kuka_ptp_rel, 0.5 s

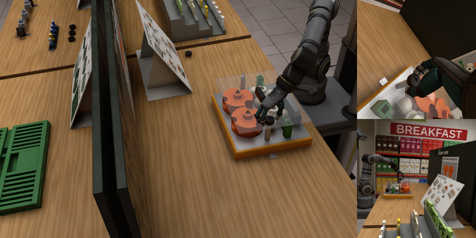R joints -34 1 19 101 -30 55 55, 366 308 139, -2 -1 -100, 98 17 -2, 39, tips 13 14 104, 18 65 105, 3 66 105. Torso joints 393. Base. Camera 757 1114 949, -9 -74 -67, -98 19 -8

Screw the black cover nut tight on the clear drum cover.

PTP_REL {A1 3.96, A2 5.44, A3 -10.53, A4 -5.89, A5 48.92, A6 7.51, A7 -88.52}
GRIP(39.5)
